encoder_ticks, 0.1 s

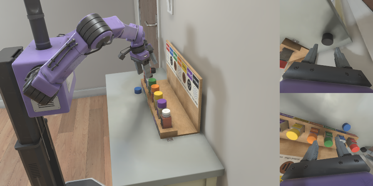R joints 134 10 59 96 -33 -73 59, 477 29 164, 16 9 -98, -48 87 0, 54. L joints 91 74 83 86 -49 -71 -24, 579 397 60, 34 -39 -86, 75 66 0, 54. Torso joints 763. Base. Camera 340 -1088 660, 9 88 -47, 99 -13 -7
3570,2165,2715,3139,1669,1221,2724,54,3088,2893,2988,3031,1490,1244,1774,54,763,0,0,2048

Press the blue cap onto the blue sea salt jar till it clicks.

3559,2037,2710,3081,1675,1263,2863,54,3089,2894,2989,3031,1491,1243,1774,54,762,0,0,2048
